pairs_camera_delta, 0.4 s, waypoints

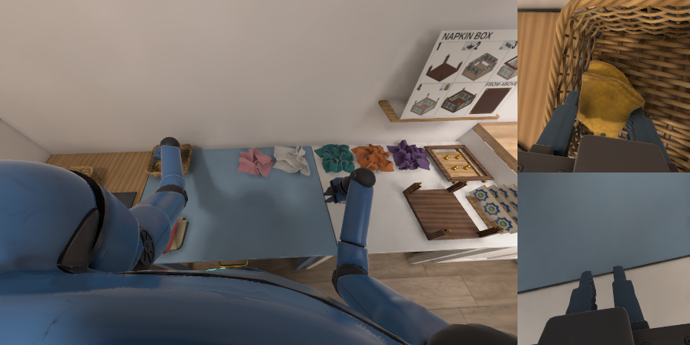R 307 111 827, -19 40 90, -6 -92 40, 22. L -504 -58 984, -54 26 80, 84 26 48, 54. Base. Camera 1610, 0 -56 -83

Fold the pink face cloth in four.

R: position x=+0 y=+0 z=-1 | L: position x=+65 y=-22 z=-84 rotation rx=+0.2 ry=+11.1 rz=-7.9 | base forward=+0 left=+0 turn_left=+0.0
